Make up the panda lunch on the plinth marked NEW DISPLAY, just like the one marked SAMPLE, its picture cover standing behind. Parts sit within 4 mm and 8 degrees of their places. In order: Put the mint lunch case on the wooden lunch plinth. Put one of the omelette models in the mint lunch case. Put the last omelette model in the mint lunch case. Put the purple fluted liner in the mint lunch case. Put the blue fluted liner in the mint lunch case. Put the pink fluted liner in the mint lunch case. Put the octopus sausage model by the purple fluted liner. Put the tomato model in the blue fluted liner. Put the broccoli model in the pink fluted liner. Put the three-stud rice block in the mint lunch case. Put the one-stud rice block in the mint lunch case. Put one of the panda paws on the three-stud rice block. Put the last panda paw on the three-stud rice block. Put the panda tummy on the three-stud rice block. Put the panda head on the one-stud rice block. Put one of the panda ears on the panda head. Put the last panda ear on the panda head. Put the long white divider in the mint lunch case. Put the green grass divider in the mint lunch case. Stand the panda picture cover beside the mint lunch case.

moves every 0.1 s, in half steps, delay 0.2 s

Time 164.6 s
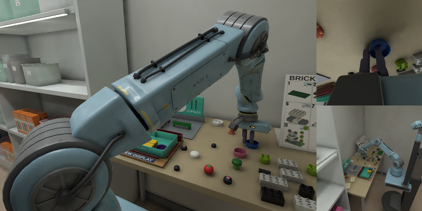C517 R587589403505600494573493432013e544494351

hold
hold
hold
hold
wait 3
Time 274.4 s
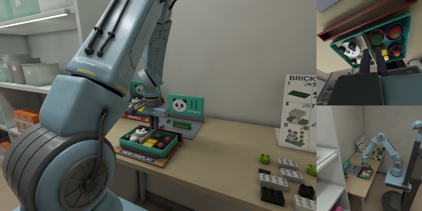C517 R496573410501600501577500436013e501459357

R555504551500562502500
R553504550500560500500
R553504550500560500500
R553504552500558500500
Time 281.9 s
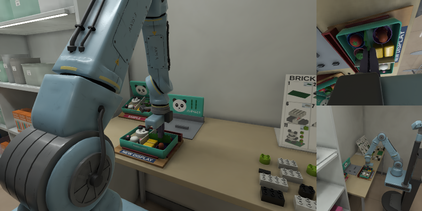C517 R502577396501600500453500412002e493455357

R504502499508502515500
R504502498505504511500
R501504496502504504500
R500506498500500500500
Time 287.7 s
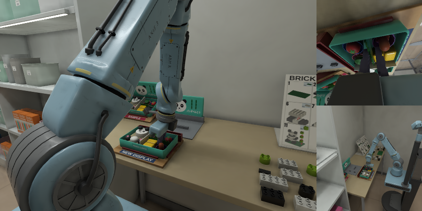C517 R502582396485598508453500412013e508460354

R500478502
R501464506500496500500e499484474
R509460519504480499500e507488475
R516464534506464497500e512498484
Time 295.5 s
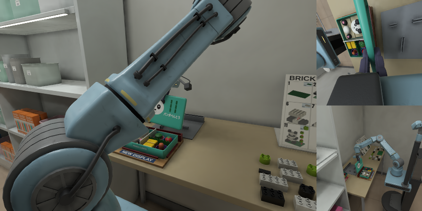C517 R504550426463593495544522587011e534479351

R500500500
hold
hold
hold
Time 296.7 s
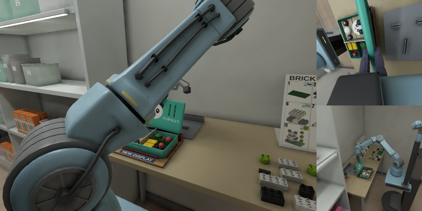C517 R503551425462592495544522587011e535480351

R502504488513500494500
R498508482517502490500e506480465
R493510481517502488500e500476468
R491512481514500486500e493474475
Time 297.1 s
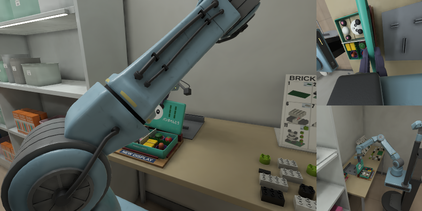C517 R503552423463593502545515588011e536479348

R490514485510500487500
R491512491507500489500
R493508495503500494500
hold
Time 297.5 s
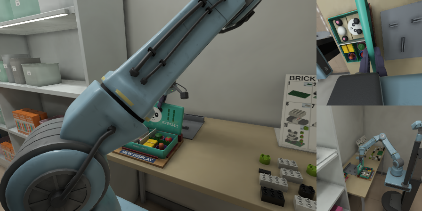C517 R501555420472595512546502589011e535474342

hold
hold
R495508505495500491500
R487516508492500485500
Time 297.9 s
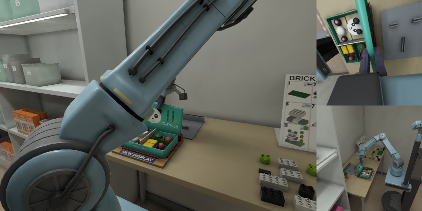C517 R500556420473595513546501589011e534473342

R489518505494500487500
R496516501
R500514500
R500510500
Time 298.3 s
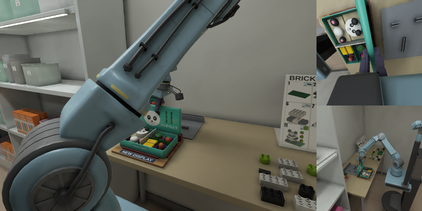C517 R498559421481598509546501589011e529471347

R500506500
hold
hold
R500504500
R500502500500500502510
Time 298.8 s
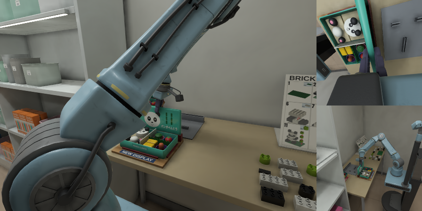C517 R498560421481598510547500589011e529472347

R500500500500500502505
hold
hold
hold
R498500500
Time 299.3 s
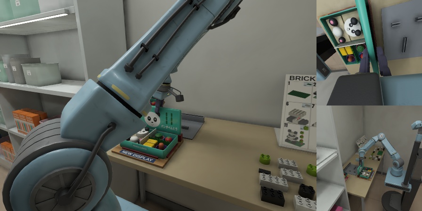C517 R498560421480598510547501588016e530472347

R498498498
R498484498
R499468496
R498456484499500496500
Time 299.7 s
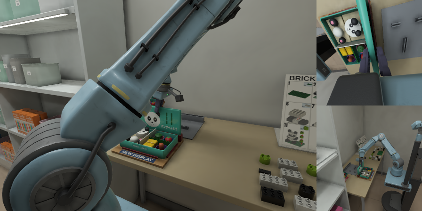C517 R498560421480598510547501589016e530472347

R494450469497500494540
R487450449495500491540
R483456432492500487540e459444449
R480464420492498485540e452444444
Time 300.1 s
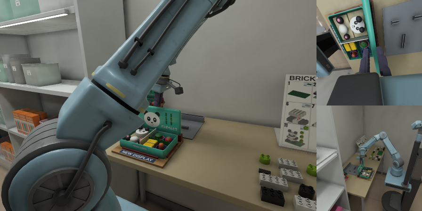C517 R497551417482598509547500589019e526465342

R481468416492498483529e446444440
R482472420492500485500
R483480430492500487500
R490496451495500493500
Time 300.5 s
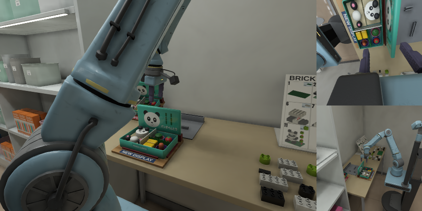C517 R494543401494600504546500589071e516453330

R492504471498500496500
R498506488498500498500
R499502496
hold
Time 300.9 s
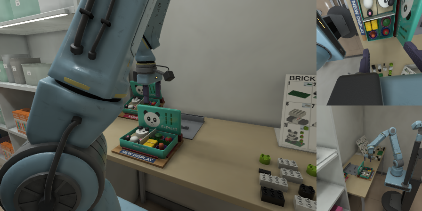C517 R491541389500600500546500589072e507446322

R500500500
hold
hold
hold
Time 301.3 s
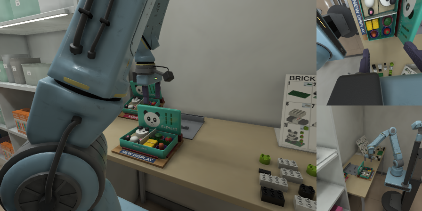C517 R491541389501600500546500589072e507446322

hold
hold
hold
hold
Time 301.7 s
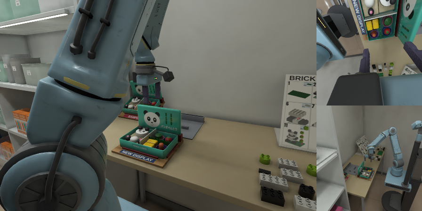C517 R491541389501600499546500589072e507446322

done
